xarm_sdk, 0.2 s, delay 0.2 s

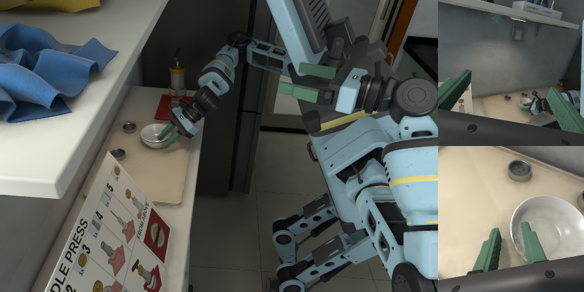R 596 -85 46, 67 30 -68, 58 -79 22, 30. L 275 264 489, 89 -45 -7, -46 -89 -5, 110. Base. Camera 425 894 789, -2 -79 -61, -100 -3 7
right.set_servo_cartesian([596.3, -85.2, 46.0, 162.4, -44.3, 48.6])
right.set_gripper_position(231)
left.set_servo_cartesian([275.0, 264.0, 488.9, -143.3, -84.9, -63.9])
left.set_gripper_position(850)
base.move(0.0, 0.0, 0.0)

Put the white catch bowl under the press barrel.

right.set_servo_cartesian([597.3, -85.4, 45.0, 162.3, -44.5, 48.7])
right.set_gripper_position(0)
left.set_servo_cartesian([274.4, 263.9, 489.7, -142.5, -85.0, -64.7])
